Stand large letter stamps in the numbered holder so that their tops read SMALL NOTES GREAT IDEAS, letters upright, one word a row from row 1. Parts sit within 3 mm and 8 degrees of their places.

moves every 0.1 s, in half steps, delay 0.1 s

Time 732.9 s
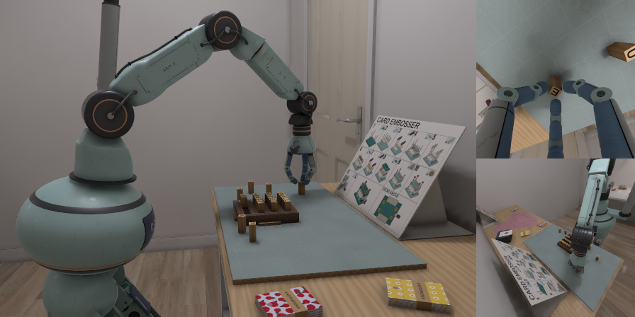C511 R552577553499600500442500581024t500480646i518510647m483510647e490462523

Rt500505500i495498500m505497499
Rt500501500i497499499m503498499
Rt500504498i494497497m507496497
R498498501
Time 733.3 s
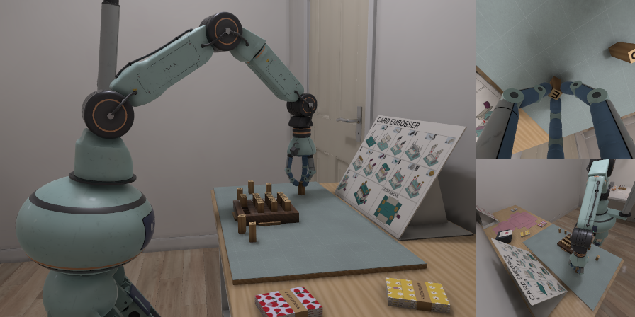C511 R552578553499600500442500581016t500484647i515508647m486508647e490462523

R500486500
R499468498
R490450488500504500500t500503498
R477438475500508500500
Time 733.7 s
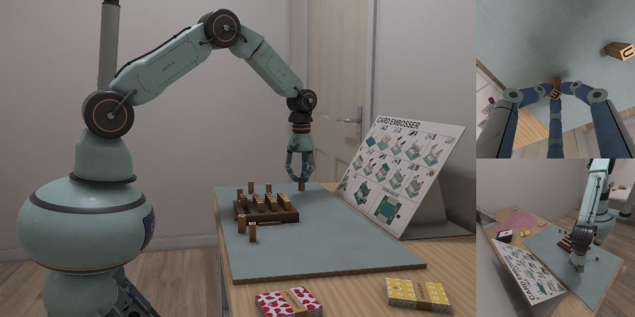C511 R551573553499600500442500582015t500485646i515508647m487508647e489460523

R455444448500514500500
R434456426500520500500
R422472410500524500500
R415486403498526501500
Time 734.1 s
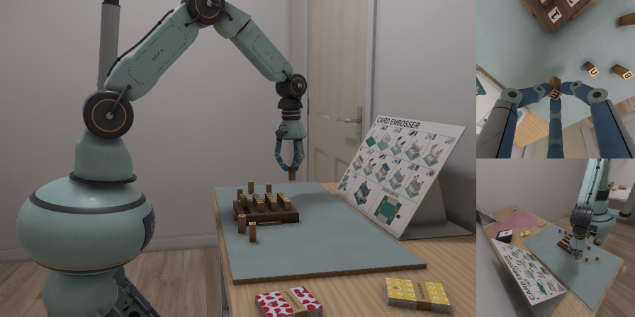C511 R540562541500600500453500588016t500485646i515508647m487508647e479447515

R413496401499526503500
R415500403499526503500
R416502402498526501500
R413500401498528501500
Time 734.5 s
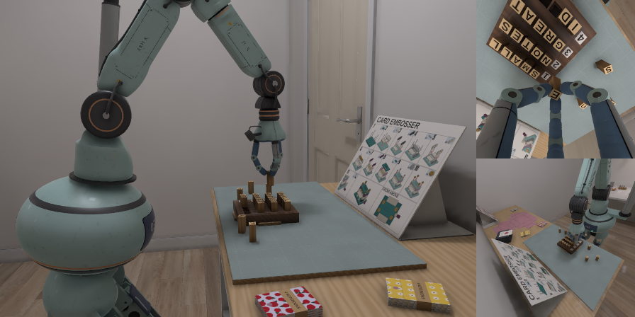C511 R521561519500600501471499596015t500485646i515508647m487508647e467434504

R424500413498524501500
R439502430498518501500
R462508455499512503500
R481516477498506501500
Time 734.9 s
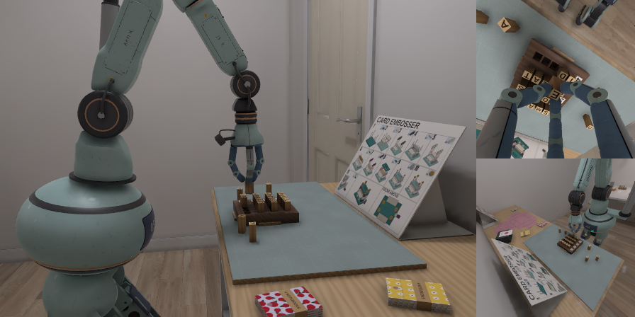C511 R505561502500600501487499599015t500485646i515508647m487508647e456428497

R493530493498502501500
R500538500
R503532501498500501500
R502522499
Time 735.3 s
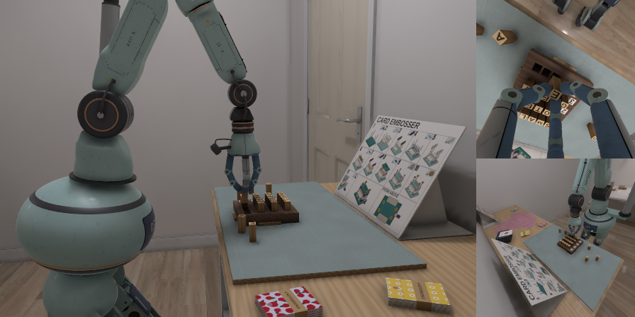C511 R503568500499600500489500599015t500485646i515508647m487508647e459430497

R500510500
hold
hold
hold
R500500500504500500500
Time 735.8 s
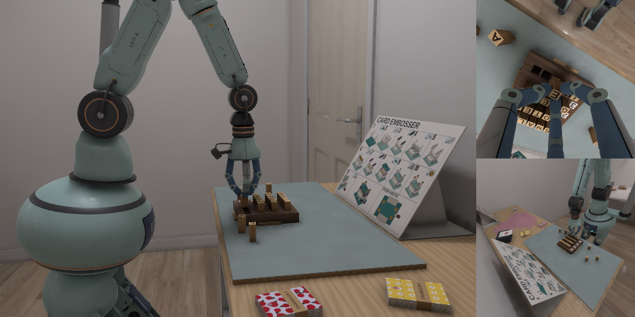C511 R504570500499600500489500599015t500485646i515508647m487508647e462431497

R500502500508498497500
R501506497508498497500
R500508500
R500510500
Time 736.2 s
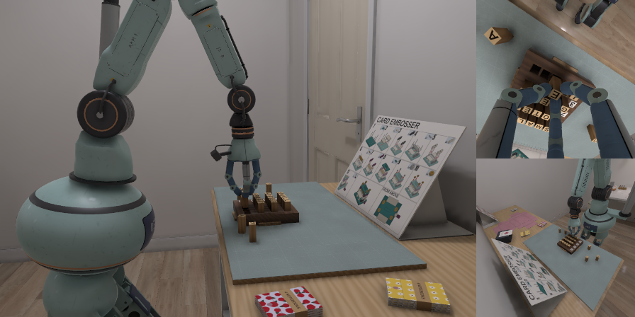C511 R504571500500600504488496599015t500485646i515508647m487508647e462431496

R500510500
R500512500
R500512500
R500510500
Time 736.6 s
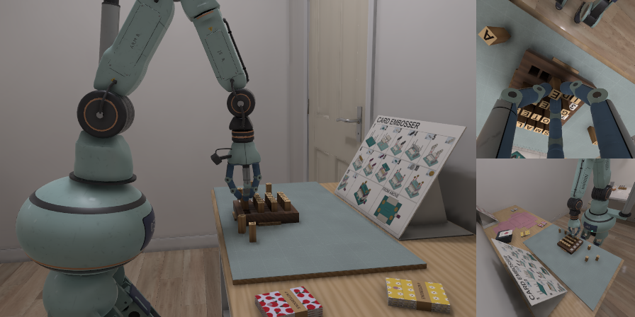C511 R504573500500600504488496599015t500485646i515508647m487508647e465432496

R500510500
R500508500t500503499i494497497m507498497
R500504500
hold
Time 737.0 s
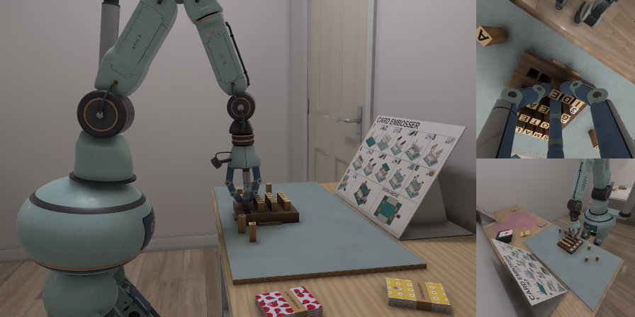C511 R504575500500600504488496599015t500485646i515508647m487508647e467434496

hold
R497500499t500501499i497499498m503499498
Rt500500499i499500500m500499500
R498492501t500498500i502501500m498501500
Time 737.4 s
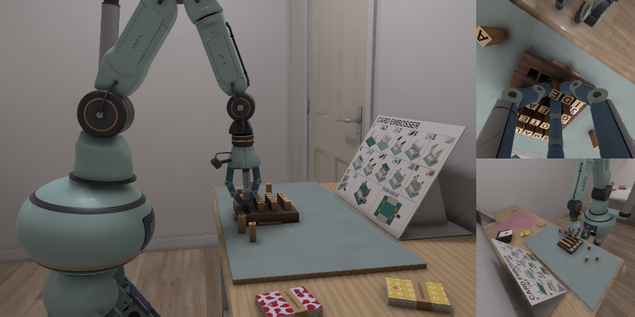C511 R503575500500600504488496599016t500484646i515508646m487508647e467434496

R499482498t500496500i503502500m497502500
R498476489500504500500
R498474475500512500500t500498500m497502500
R497480443498528501500
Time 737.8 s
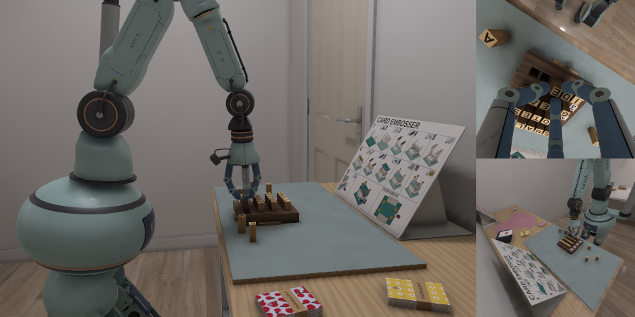C511 R503572500501600504489496599022t500481646i517509646m484509647e463432496

R495490413495542503500
R493502400495548503500
R494508402495548503500t500499501
R495512429496534500500
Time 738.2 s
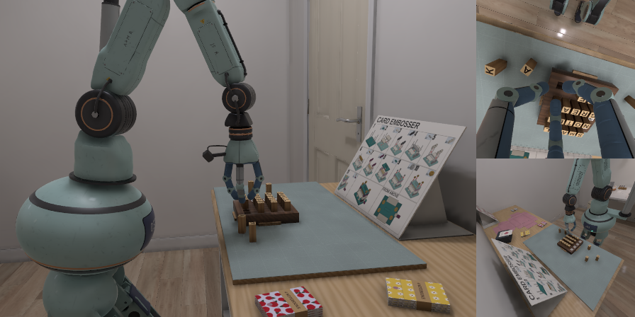C511 R502569483500600502517498598025t500480646i518510647m482510647e461430490

R498512463496518500500
R499506487
R498502497498502501500
hold
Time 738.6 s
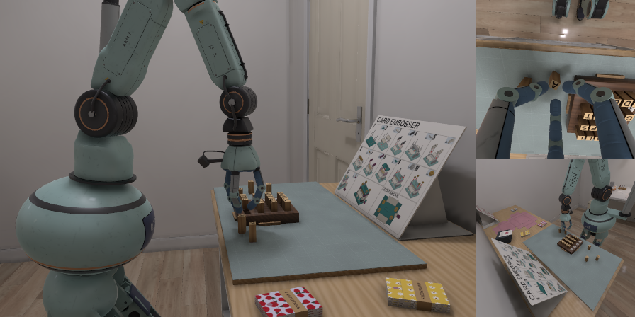C511 R501571473499600500534500594025t500479647i518510647m482510647e463432486

hold
R501512502500498500500
R501524502
R500528500
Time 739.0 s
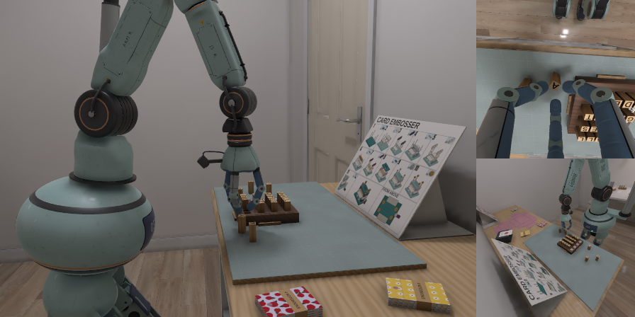C511 R501572473499600500534500594025t500479647i518510647m482510647e464432486

R500524500t500506500i496498500m505497500
R500516500
R500508500t500506499i495498500m505497499
Rt500506499i495498500m506497499
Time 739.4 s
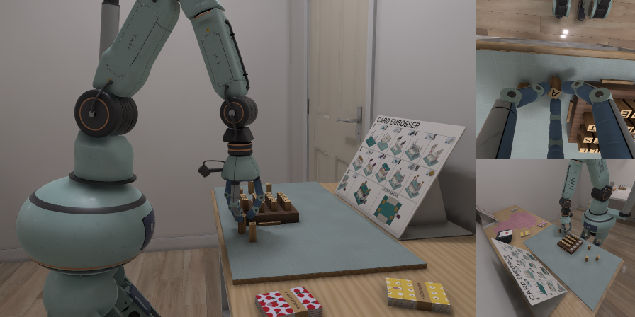C511 R501577473499600500533500594019t500483647i516509647m485509647e469435485

Rt500503499i497499499m504498498
Rt500504498i494497496m507496496
R500498500500498500500
R500486500
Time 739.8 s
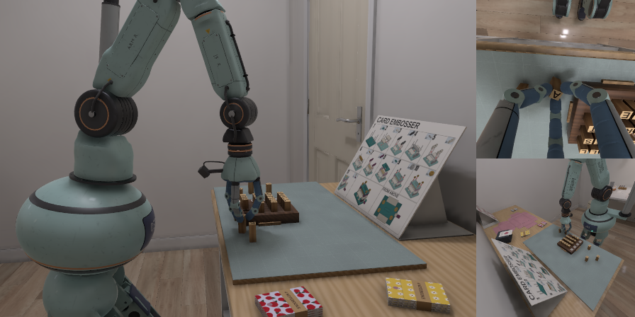C511 R501578473499600500533500594015t500486647i515508647m486508647e469435485

R500468500m506497497
R500450500
R502442506500496500500
R504448528500484500500
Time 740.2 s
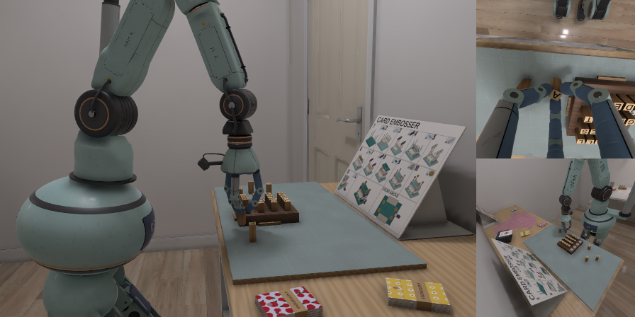C511 R501571473499600500533500595015t500486646i515508646m486507646e463432486

R507466552500472500500
R510494576500458500500
R512514590501448502500
R510528576501456502500
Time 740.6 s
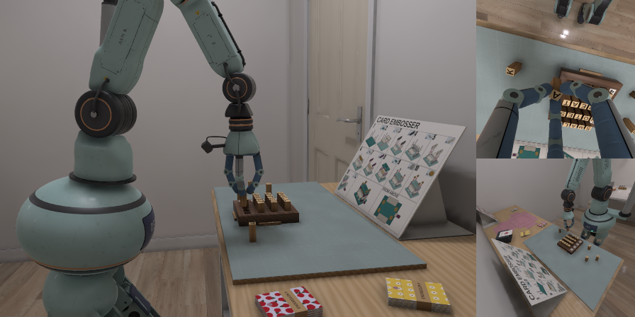C511 R503564483500600499513501599015t500486646i515508646m486507646e456428491

R508530550502472499500
R502522522502486499500
R500512507m507498498
hold
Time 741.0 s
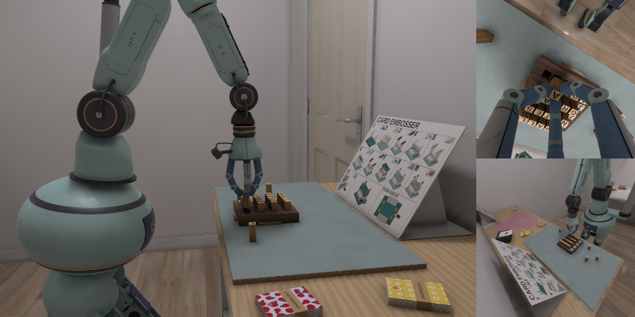C511 R504569495499600499489500599015t500486646i515508646m486507646e462431495

hold
hold
R499502498503502498500
R499504498506508494500
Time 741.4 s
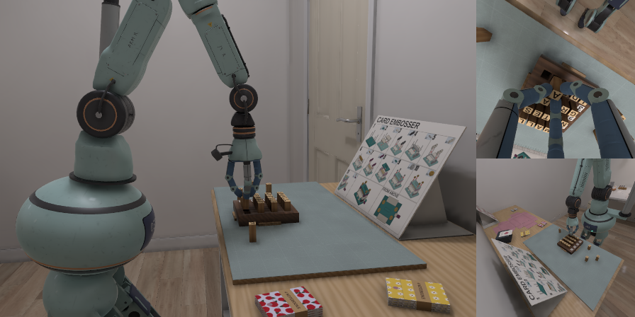C511 R504570495499600500489500599015t500486646i515508646m487508647e462431495

R501506497505508492500
R499508498502504496500
R500510500
R500510500
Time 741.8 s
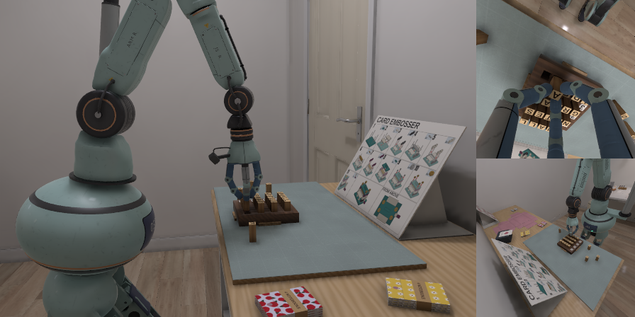C511 R504571495503600503493497600015t500486646i515508646m487508647e462431494

R500510500
R500510500
R500512500
R500512500
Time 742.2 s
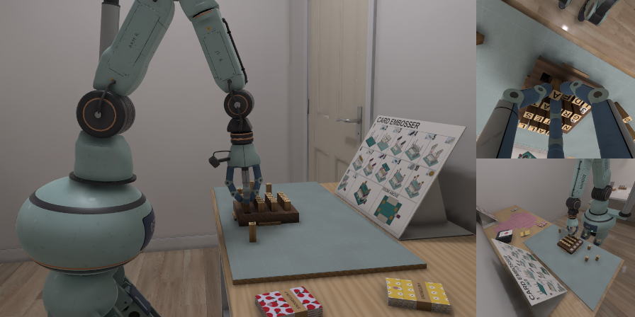C511 R504573495503600503493497600015t500486646i515508646m487508647e465432494

R500508500
hold
hold
R497500499t500502499i495499498m506498497
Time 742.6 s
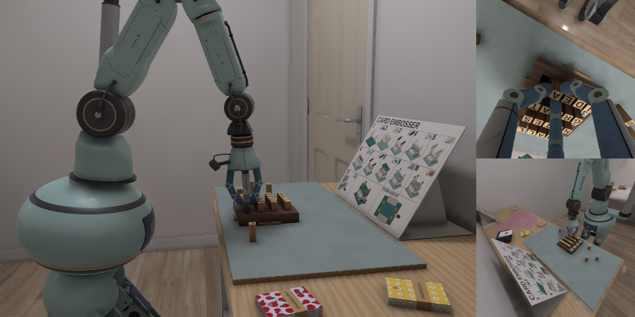C511 R504575495503600503493497600015t500486646i515508646m487508647e466433494

Rt500501499i498500499m502499499
R497492499t500499500i501500500m499501500
R498484501t500497500i503501500m497502500
R499476506500494500500t500496500i504502500m496502500
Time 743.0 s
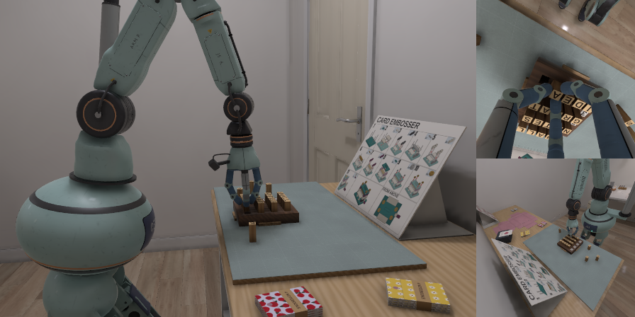C511 R504575495503600503493497600016t500485646i516508646m486508647e465433494

R499474517500484500500t500496500i503502500
R496480543500464500500t500497500i500501500
R495488567497442499500
R492496588496424500500t500499500
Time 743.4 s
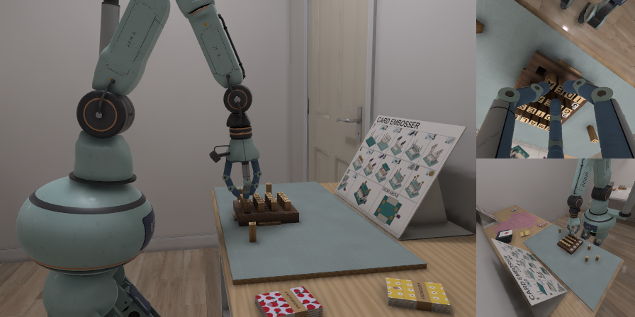C511 R503570499503600503480497598024t500481646i519510646m482510647e461430496

R491500598498416501500
R490500604498410501500m500500499
R489502599497414502500
R491506591498422501500
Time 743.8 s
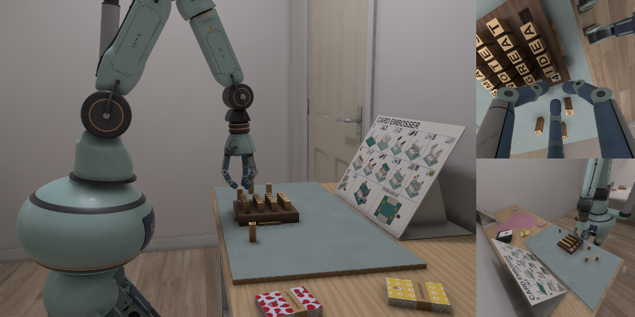C511 R502569520501600501426500567024t500480646i518510646m482510647e460431504

R491508579499432503500
R495510553499454503500
R497510525500478500500
R498506508502492499500
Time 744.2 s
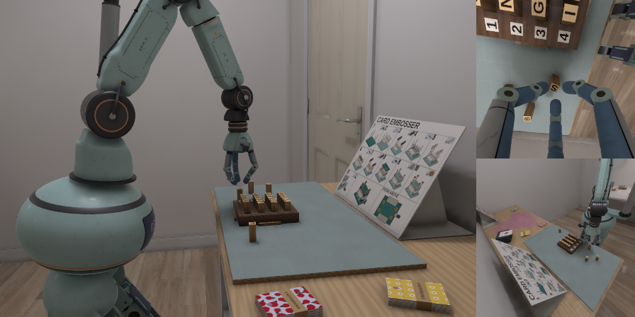C511 R500571536499600499403499524024t500480646i517510646m482510646e463434512

hold
hold
hold
R502512499
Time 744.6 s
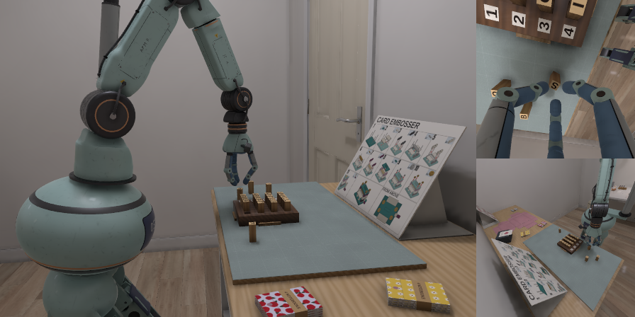C511 R500571538499600500402499520024t500480646i517510646m482510646e463434513

R502524499
R501528502
R500524500t500504500i497498500m504498500
R500516500
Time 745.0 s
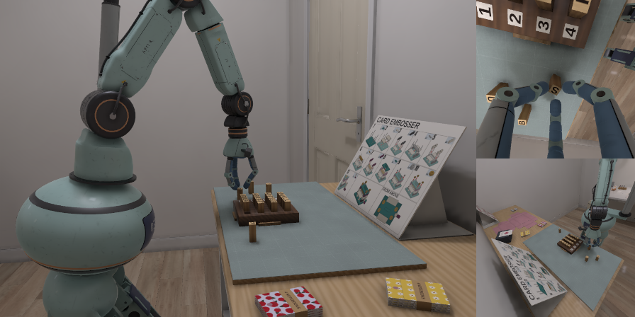C511 R500576538499600500402499520024t500480646i517510646m482510646e466436514

R500508500t500504500i496498500m504498500
Rt500504500i496498500m504498500
Rt500501500i500501500m500499500
Rt500502499i496498498m504497498
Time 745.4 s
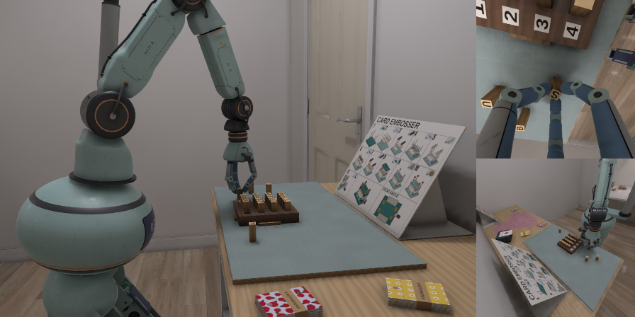C511 R500578538499600500402499520017t500484647i515508647m485509647e468438515

R500498500t500503498i495497497m506497497
R500486500t500504498i494496497m507497497
R501468497500502500500
R500450486500512500500i494497498
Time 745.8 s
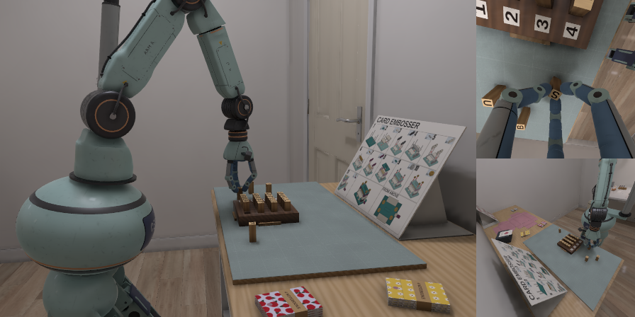C511 R500577538499600500402499520016t500485646i515508646m486508646e467437515

R502440470500524500500
R507446441498544501500
R511458413499564503500
R513474394501580502500
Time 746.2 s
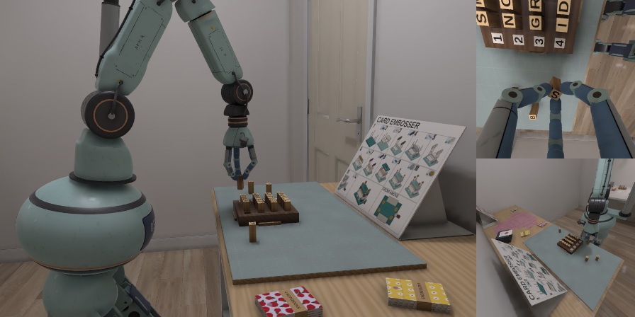C511 R501565531499600500408499538015t500485646i515508646m486508646e458430507

R512488388500586500500
R513496385497588499500
R512498388497584499500
R511500405498572501500
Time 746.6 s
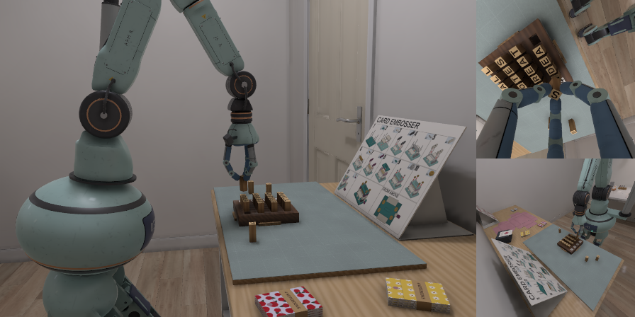C511 R503561507499600501448499585015t500485646i515508646m486508646e454427498

R507502429498554501500
R505510459497530499500
R503518482497514499500
R501530494
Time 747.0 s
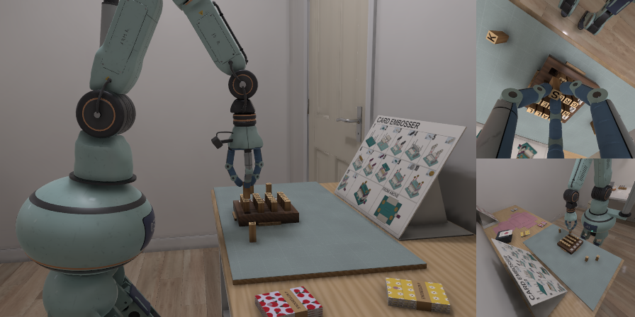C511 R505562491499600501487499599015t500485646i515508646m486508646e455428493

R501538497
R500532500
R500520500
R500510500
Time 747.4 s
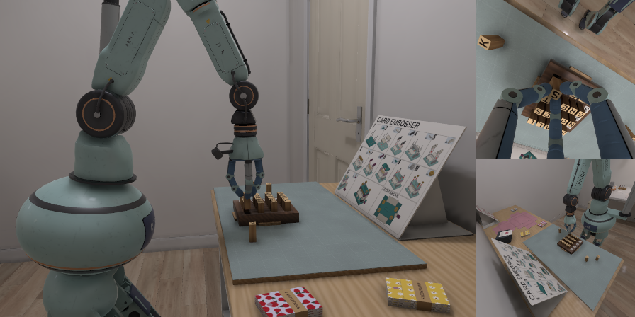C511 R505569490499600500489500599015t500485646i515508646m486508646e462431493

hold
hold
Ri493498497m506498498
R500500500501502502500
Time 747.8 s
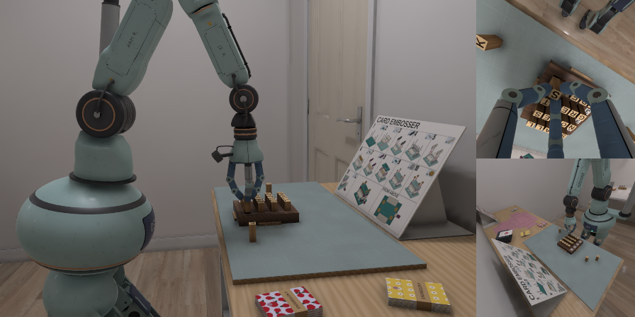C511 R505570490499600500489500599015t500485646i514508646m486508646e463431493

R500502500504504502500
R500506500
R500510500
R500512500
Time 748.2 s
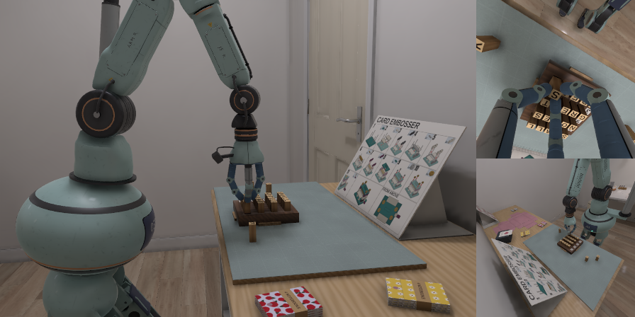C511 R505571490498600502491498600015t500485646i514508646m486508647e464432492

R500512500
R500510500
R500510500
R500512500
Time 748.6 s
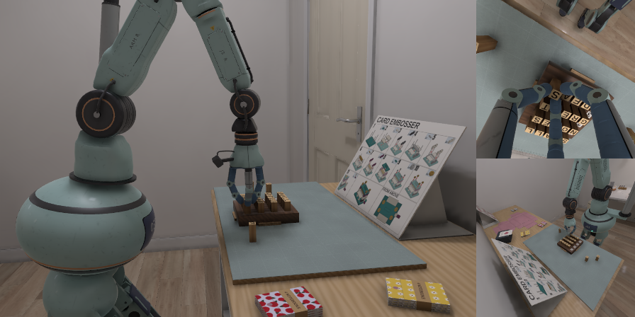C511 R505573490498600502491498600015t500485646i514508646m486508647e466433492

R500510500
R500506500
hold
hold
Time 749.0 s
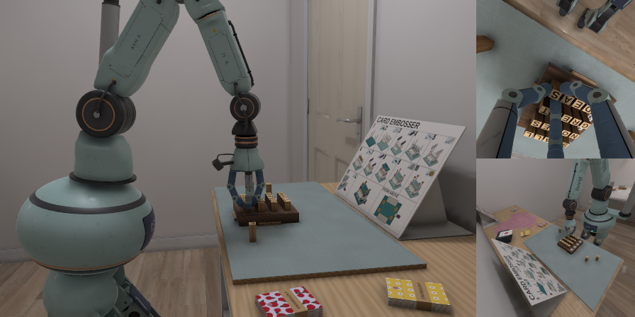C511 R505575490498600502491498600015t500485646i514508646m486508647e468434492

hold
Rt500502500i495498498m505498498
R497498499t500501500i498499499m502499499
R497492499t500499500i501501500m499501500
R500482500t500497499i503502500m497502500
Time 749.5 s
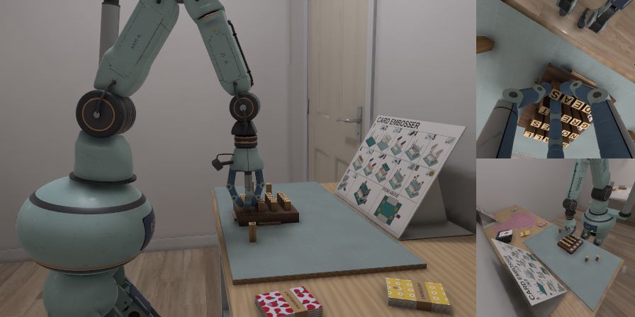C511 R504575490498600502491498600016t500485647i515508647m486508647e468434492

R501470502t500496500m497502500
R503460505t500499500i499500500m500500499
R511444514t500492500i507504500m493504500
R518432521t500480500i517510500m483510500
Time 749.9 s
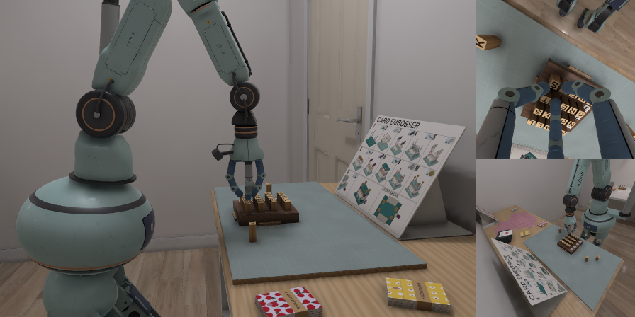C511 R505567491498600502491498600021t500482646i517509647m484509646e462431493

R524424527497500499500t500472500i524514500m475514500
R525426529t500478500
R524436527
R522448524500500500500
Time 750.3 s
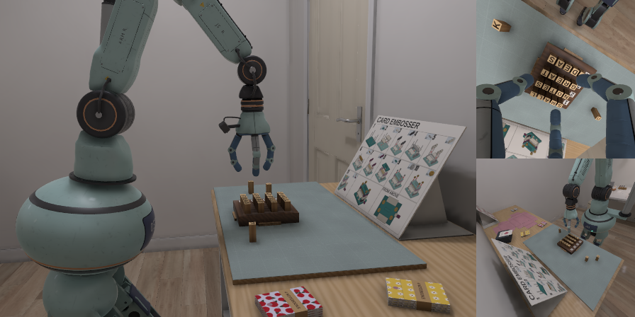C511 R510551497499600500491500600074t500454646i538522647m461522647e452426495

R515468516i502501500
R507486507
hold
hold
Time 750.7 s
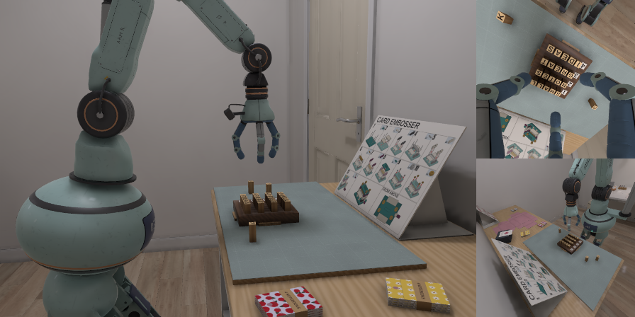C511 R513545500499600500491500600079t500452646i541524647m458524646e448425495

hold
hold
hold
hold
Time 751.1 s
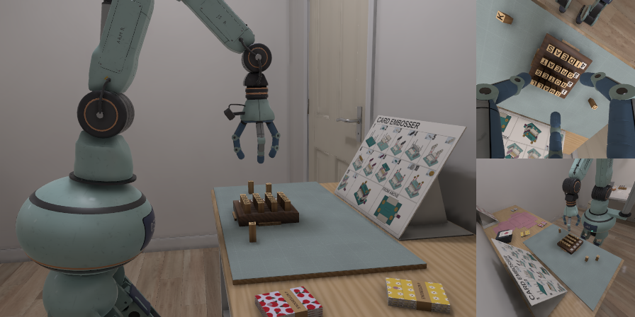C511 R513545500499600500491500600080t500452646i541524647m458524646e448425495

hold
hold
hold
hold
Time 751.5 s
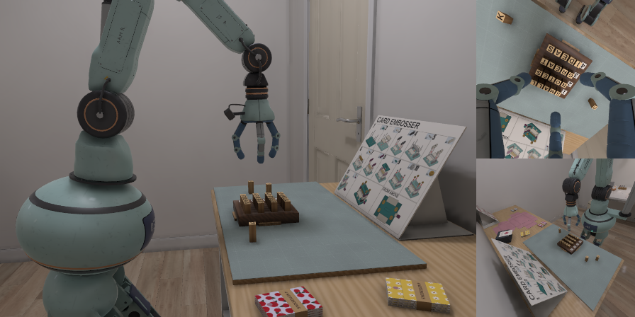C511 R513545500499600500491500600080t500452646i541524647m458524646e449425495

done
